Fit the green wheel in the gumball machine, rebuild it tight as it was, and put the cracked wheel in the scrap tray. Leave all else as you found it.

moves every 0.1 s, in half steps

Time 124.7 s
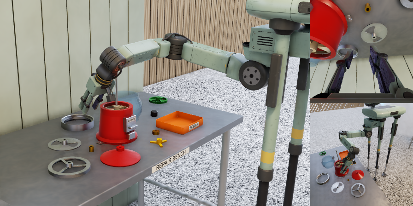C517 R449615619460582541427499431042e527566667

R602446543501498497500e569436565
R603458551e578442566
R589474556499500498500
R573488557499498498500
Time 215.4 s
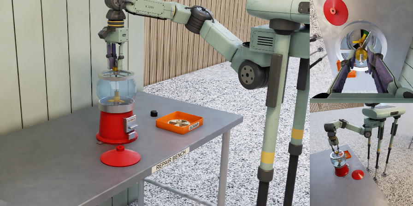C517 R469583646500600500430500571027e550541679

R498502501500616500500
R498502501498618501500e501504502
R498502501498618501500
R498502501500618500500e499506503
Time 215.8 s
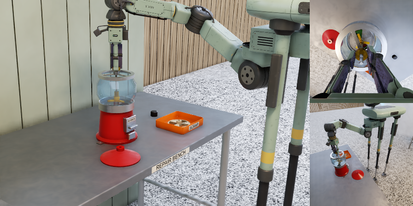C517 R469583646500600500498500600027e551541679

R500502500500618500500e501504504
R500502500498616501500e499506504
R500502500500616500500e501504502
R500502500500616500500e501502502
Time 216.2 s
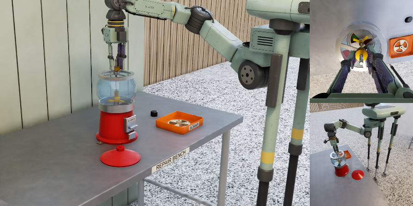C517 R469583646500600500582500557027e550542679

R500502500500618500500e501504504
R500502500500618500500
R500502500500618500500e501504502
R500502500500618500500
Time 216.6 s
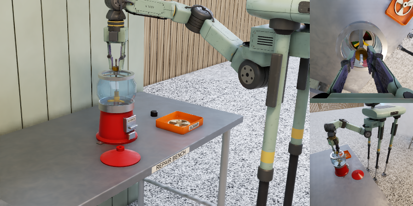C517 R469583646500600500596500473027e550541679

R500502500500612500512
R500502500500568500500
R500502500500524500500
hold
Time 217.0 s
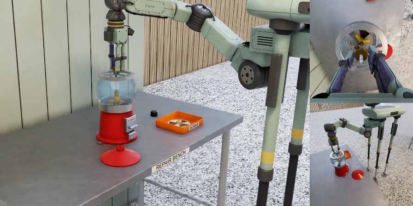C517 R469584646500600500569500428038e551539678

hold
hold
R500500500500490500500
R500498500500450500500
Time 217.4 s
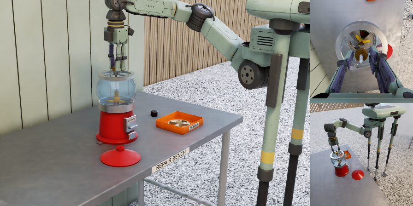C517 R469583646500600500570500428039e551539679

R498498501500408500500e488528508
R498500501500388500500
R500502500500382500500
R500500500500384500500
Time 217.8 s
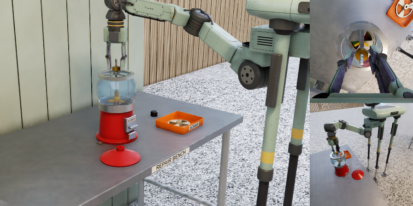C517 R468583646500600500600500499039e549545680

R500500500500382500500
R499500498500384500500
R502500499500384500500
R500500500500384500500
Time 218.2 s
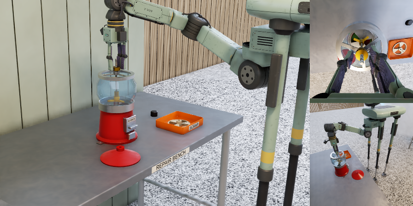C517 R469583646500600500564500577039e547549681

R500502500500382500500e496510501
R499500498500382500500e500500500
R502498499500384500500
R500500500500382500500e501504502
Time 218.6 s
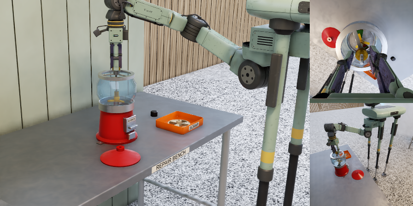C517 R469583646500600500480500598039e546551682

R500502500500384500500e504496501
R500500500500382500500
R500500500500382500500e504498501
R500500500500384500500e504494501
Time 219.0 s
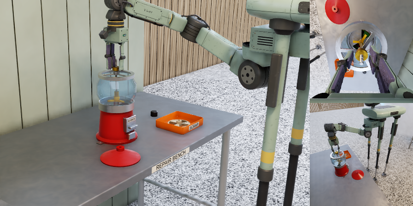C517 R469583646500600500412500548039e546551681

R501500502500384500500
R500500500500382500500e501506502
R500502500500382500500e504494499
R501500502500384500500
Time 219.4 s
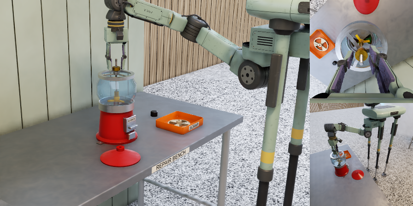C517 R469583646500600500404500472039e547551682

R501498502500384500500e496508501
R498500501500384500500e502494499
R499500498500390500461
R500500500500426500500
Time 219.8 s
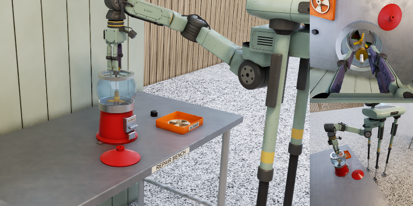C517 R469583646500600500468500405039e547551682

R500500500500468500500
hold
hold
R500500500500500500500
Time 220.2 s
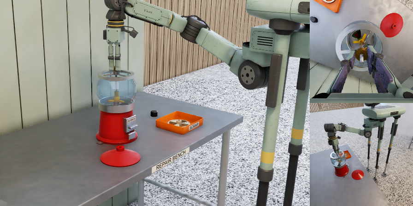C517 R469583646500600500482500402028e546552682

hold
hold
R500500500500550500500
R500500500500598500500
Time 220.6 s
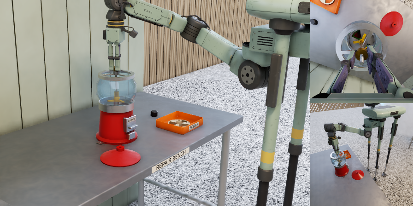C517 R469583646500600500478500402027e547551682

R499500498500616500500
R499500498500618500500
R499500498500618500500
R499500498500616500500e510470492
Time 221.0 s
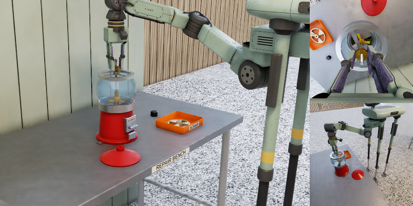C517 R469583646500600500407500463027e548547681

R499500498500620500500
R499500498500620500500
R499500498500618500500e503492497
R499500498500618500500
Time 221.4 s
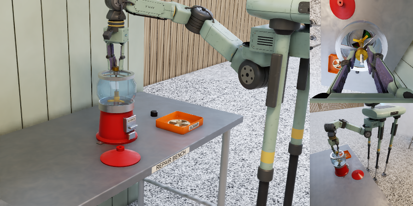C517 R469583646500600500413500549027e550542680

R497500499500620500500e500502500
R497500499500618500500e498504501
R497500499500620500500e500502500
R498500501500618500500e500502500
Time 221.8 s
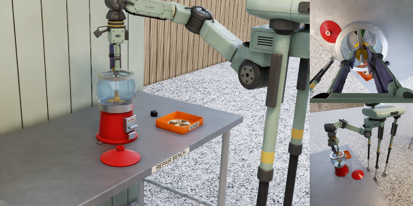C517 R469583646500600500484500599027e550542679

R498500501500618500500
R498500501500616500500e498502501
R498500501500620500500
R498500501500616500500e499506503
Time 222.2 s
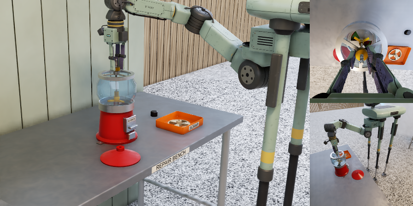C517 R469583646500600500566500575027e550541679

R500500500500620500500
R500500500500620500500e501502502
R500500500500620500500e501504502
R500500500500616500500
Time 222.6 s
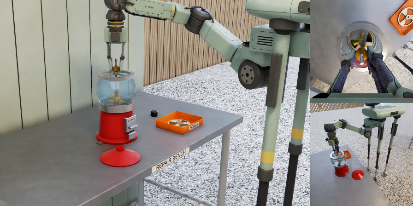C517 R468584646500600500600500496027e550542679

R500500500500618500500e505488496
R500500500500612500512e503500501
R500500500500570500500
R500500500500524500500
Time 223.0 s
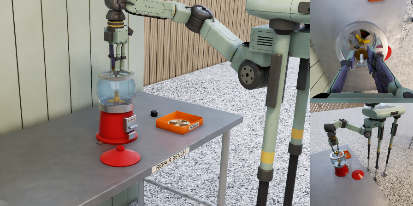C517 R468584646500600500572500430031e551540679

hold
hold
hold
R500500500500490500500
